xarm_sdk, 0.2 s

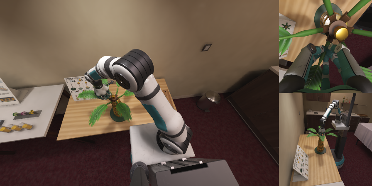R 456 402 1114, -1 -3 -100, -92 39 0, 8, tips 0 -11 146, 11 -3 145, 4 8 146, -8 13 147, -18 -6 146. Base. Camera 11 180 1788, 55 -8 -83, -14 -99 0
arm.set_servo_cartesian([455.8, 402.2, 1114.0, -179.9, -1.7, -113.3])
arm.set_gripper_position(41)
arm.move_thumb(0.0, -11.4, 146.0)
arm.move_index(11.2, -3.3, 145.2)
arm.move_middle(4.5, 7.8, 146.3)
arm.move_ring(-8.1, 12.7, 147.3)
arm.move_little(-18.0, -5.7, 146.3)
base.move(0.0, 0.0, 0.0)

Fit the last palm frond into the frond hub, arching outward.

arm.set_servo_cartesian([455.4, 400.5, 1111.1, -180.0, -1.8, -113.2])
arm.set_gripper_position(43)
arm.move_thumb(0.0, -12.0, 145.7)
arm.move_index(12.0, -3.3, 145.0)
arm.move_middle(4.3, 8.2, 145.8)
arm.move_ring(-8.8, 12.0, 146.7)
arm.move_little(-18.4, -5.5, 145.9)
base.move(0.0, -0.1, 0.0)
